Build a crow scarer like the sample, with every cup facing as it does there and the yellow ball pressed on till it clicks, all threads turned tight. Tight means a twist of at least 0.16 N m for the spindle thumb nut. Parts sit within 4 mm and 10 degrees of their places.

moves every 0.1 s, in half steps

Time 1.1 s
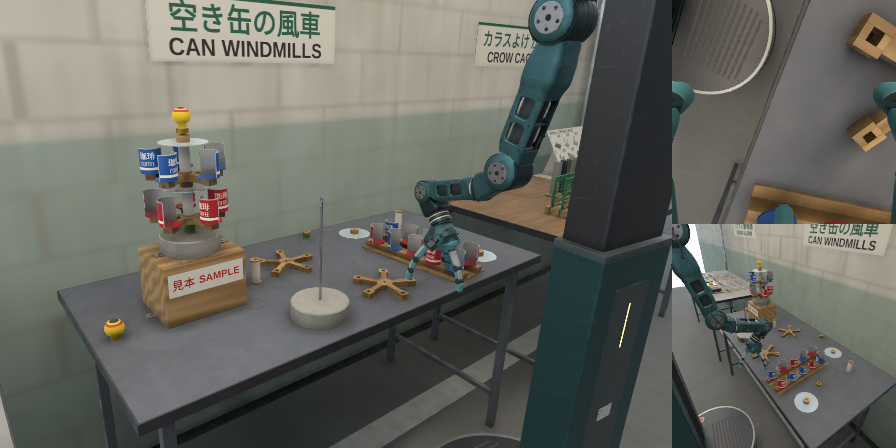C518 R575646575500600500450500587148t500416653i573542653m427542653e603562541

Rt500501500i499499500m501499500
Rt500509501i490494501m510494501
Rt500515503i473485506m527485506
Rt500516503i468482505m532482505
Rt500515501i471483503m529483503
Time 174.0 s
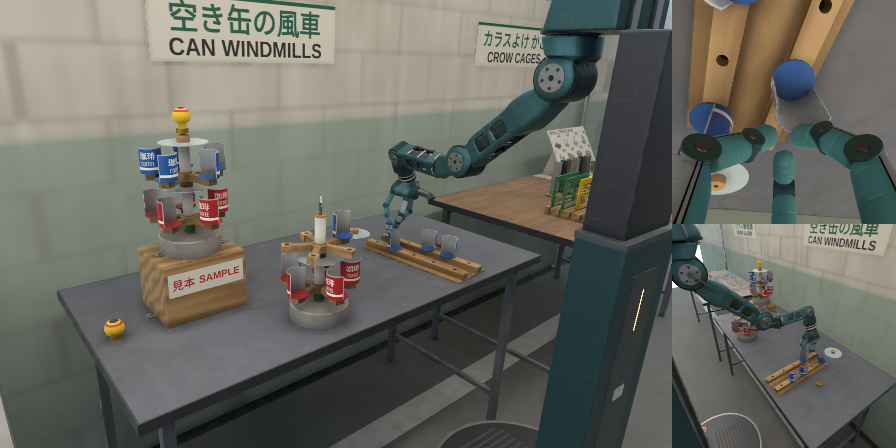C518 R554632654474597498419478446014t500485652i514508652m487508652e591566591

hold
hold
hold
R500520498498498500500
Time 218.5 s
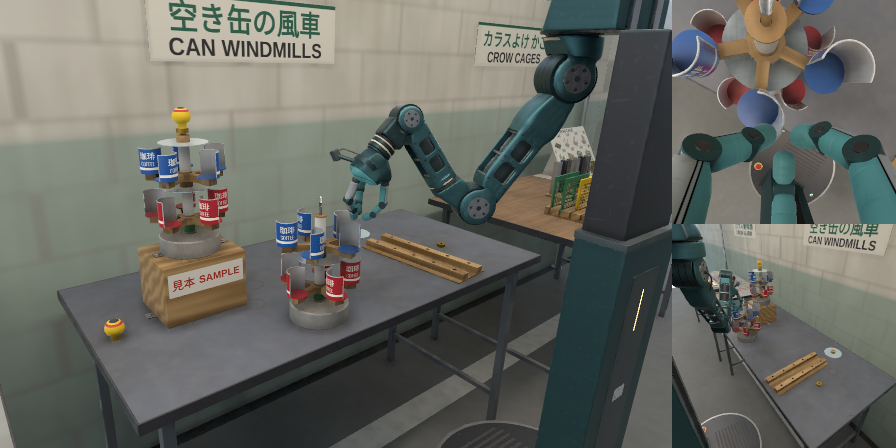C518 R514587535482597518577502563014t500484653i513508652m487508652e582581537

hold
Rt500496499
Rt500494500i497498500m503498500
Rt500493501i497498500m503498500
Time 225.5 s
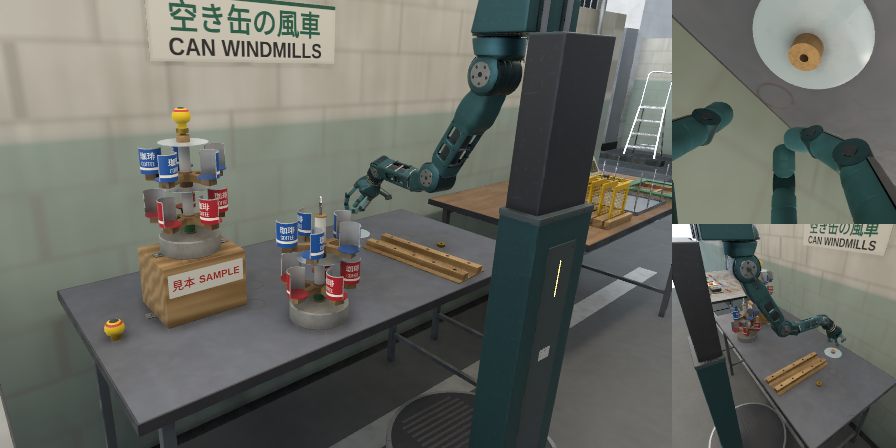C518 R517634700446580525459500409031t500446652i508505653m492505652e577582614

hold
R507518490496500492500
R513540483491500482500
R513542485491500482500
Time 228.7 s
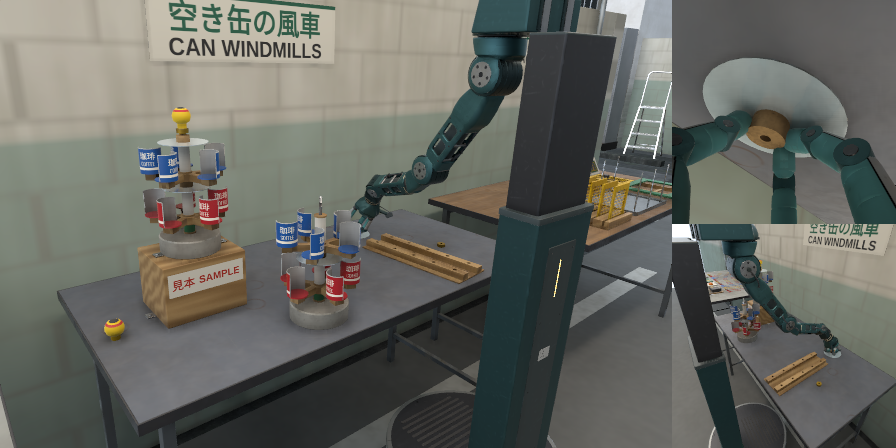C518 R520655696456587520459500409019t500462654i507504651m493504651e572578619

R500498500m506497497
R500482500i494496496m506496496
R500460498
R493440490496496498500
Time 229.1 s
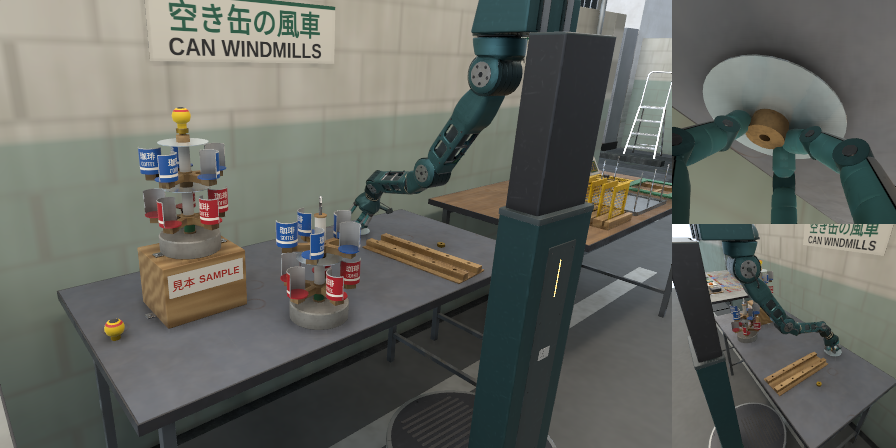C518 R520650696456588520459500409018t500461654i506504651m494503651e574580617

R487426475492492494500
R473416447489482489500
R462412420485472487500
R457414404483464487500
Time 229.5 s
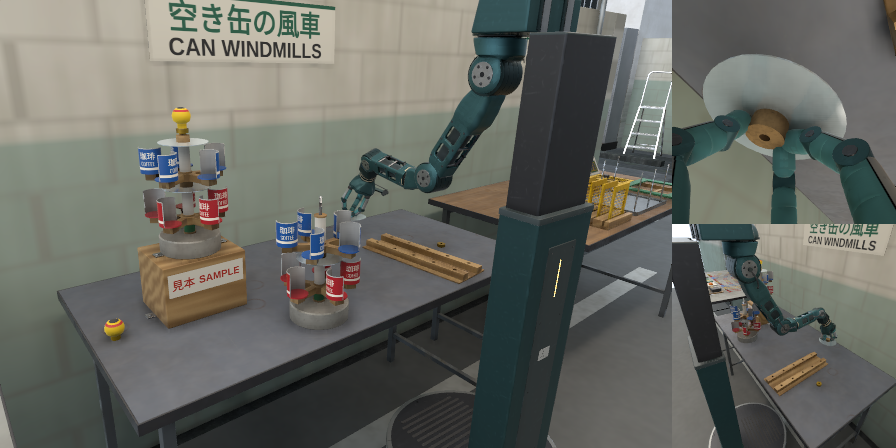C518 R514632683461592506473495404018t500461654i506504651m494503651e574582612

R457418398483460487500
R456424394483458489500
R456428394486456493500
R458432392488454495500
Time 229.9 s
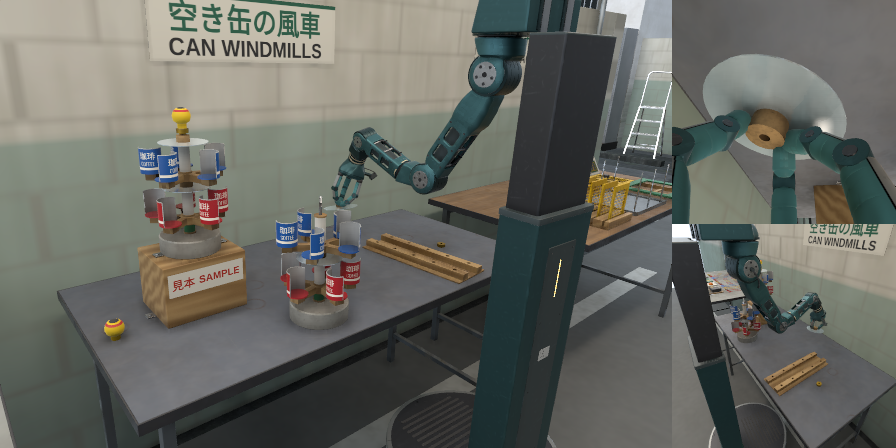C518 R506616660469594486502486401018t500461654i506503651m494503651e569582608

R460432388488452497500
R462432386488452497500
R462434386488452499500
R462436384490450503500
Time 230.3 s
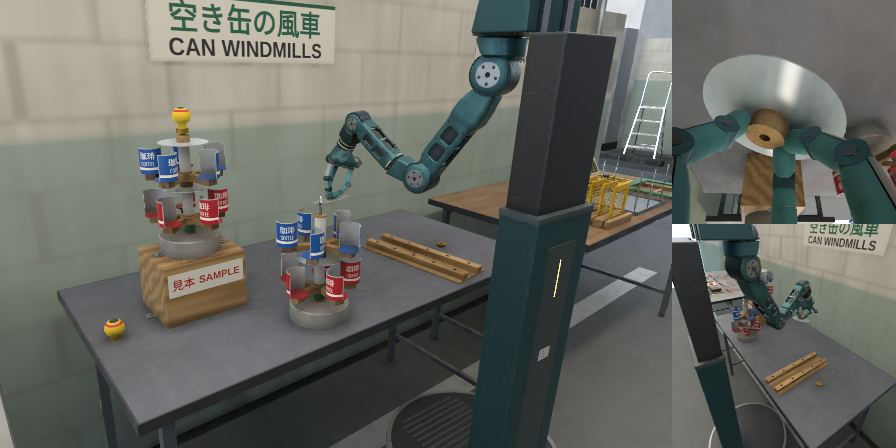C518 R498602635478593470536479409018t500461654i506503651m494503651e563580605

R466438384490450505500
R468438382490452505500
R470440381490454507500
R472442379490454509500
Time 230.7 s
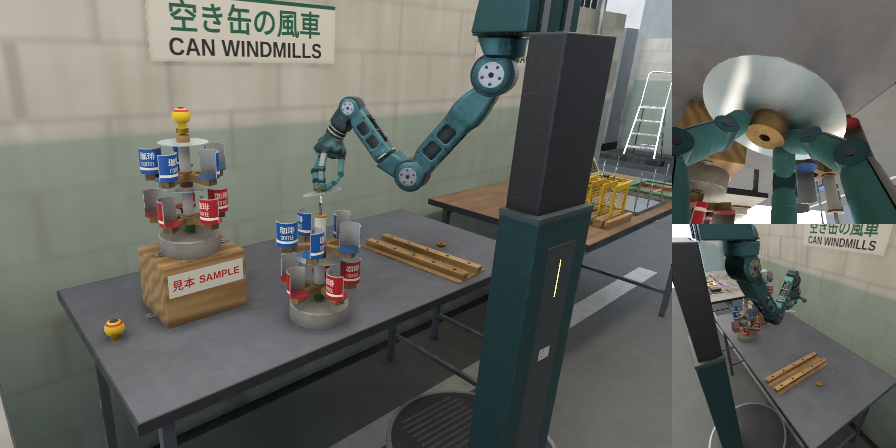C518 R492589610487590459565477428018t500461654i506503651m494503651e556578601

R473442377490454509500
R475444375492456508500
R479446375492456508500
R481450373491458511500
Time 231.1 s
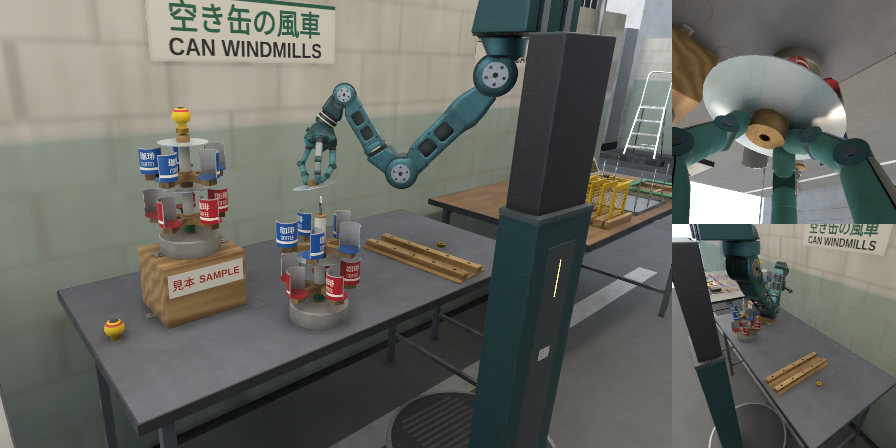C518 R488578584496587452586478454018t500461654i506503651m494503651e548574594

R483452373491458511500
R489456370493458510500
R491460370495458512500
R495468372497458514500
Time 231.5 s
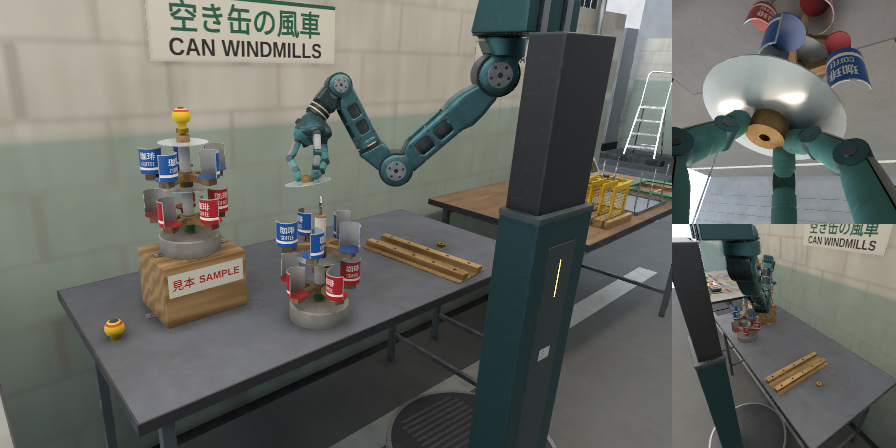C518 R485569556505585448598485484018t500461654i506503651m494503651e541570583

R497472374499456516500
R499478376501456518500
R502482384501458518500
R503488412501468514500
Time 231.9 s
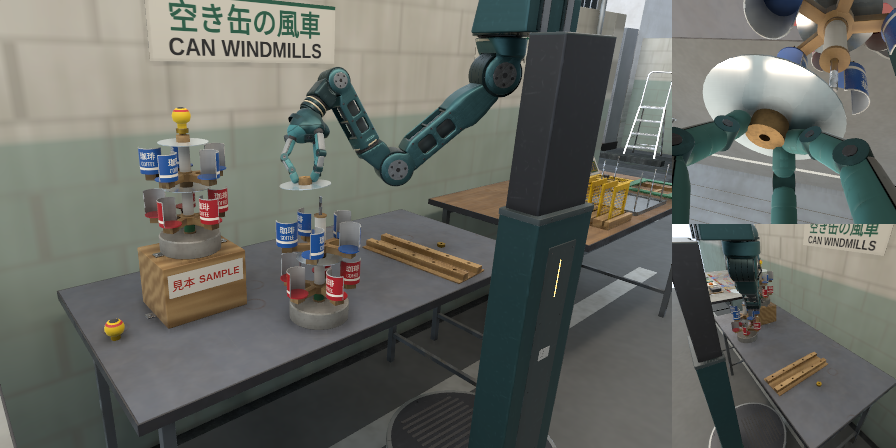C518 R486564531511587452599497516018t500461654i506503651m494503651e538566569

R503494444501480510500
R501498474
R500498494498498502500
hold
